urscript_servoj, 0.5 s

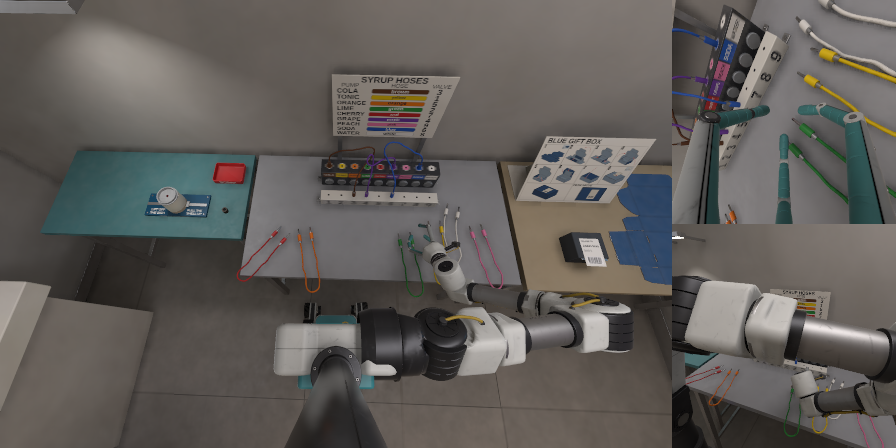R joints 53 85 -118 123 -36 -40 -60, 429 -346 76, 73 7 -68, -69 2 -73, 50, tips 0 -32 200, 27 15 199, -27 16 200. Torso joints 520. Base. Head 0 68. Camera 29 -12 1169, 37 1 -93, 0 -100 -1
servoj([0.9189, 1.4884, -2.0557, 2.1502, -0.6213, -0.6973, -1.0403])
rq_move(182)
set_thumb([0.000, -0.032, 0.200])
set_index([0.027, 0.015, 0.199])
set_middle([-0.027, 0.016, 0.200])
set_torso([0.520])
set_base([0.000, 0.000, 0.0000])
set_head([0.0011, 1.1861])

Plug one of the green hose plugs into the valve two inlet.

servoj([0.8307, 1.3290, -2.1680, 2.1281, -0.8589, -0.9807, -0.9398])
set_base([0.000, 0.000, 0.0002])
